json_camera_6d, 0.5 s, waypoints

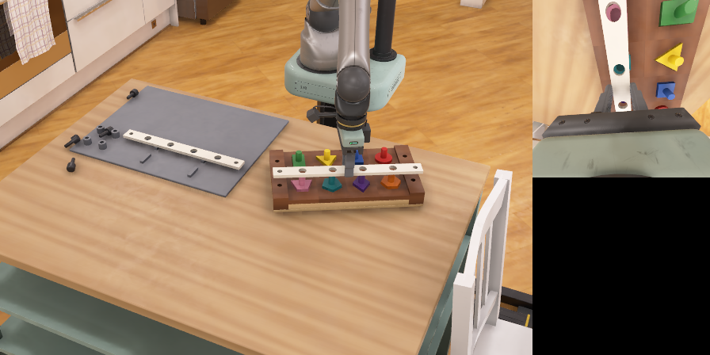R 194 -25 1698, 2 80 60, -4 -60 80, 31. Camera 1098, -1 -80 -60
{"arm": {"position": [0.194, -0.025, 1.698], "rotation": [-0.999, 0.038, -0.025, -0.043, -0.599, 0.799], "gripper": 0.031}}

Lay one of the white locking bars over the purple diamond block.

{"arm": {"position": [0.193, -0.024, 1.701], "rotation": [-0.999, 0.039, -0.024, -0.043, -0.599, 0.800], "gripper": 0.000}}
